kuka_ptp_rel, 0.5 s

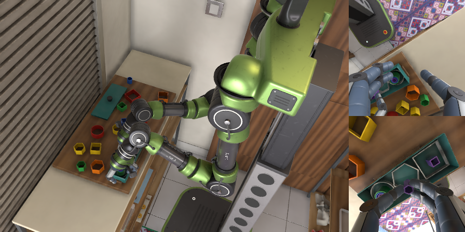R joints -45 16 87 14 -69 156, 446 163 931, -1 -4 -100, -37 -93 4, 9, tips 0 -12 145, 12 13 146, -12 13 146. L joints 10 -14 131 -29 -88 -137, 381 314 990, 0 0 -100, 50 86 0, 51, tips 0 35 145, 12 -34 147, -12 -34 147. Torso joints 721. Base. Camera 6 901 2162, 22 -62 -75, -89 -44 11

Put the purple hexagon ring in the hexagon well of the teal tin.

R: PTP_REL {A1 0.03, A2 0.83, A3 -1.53, A4 -0.04, A5 0.20, A6 -0.11}
R: GRIP(0.0)
L: GRIP(52.3)
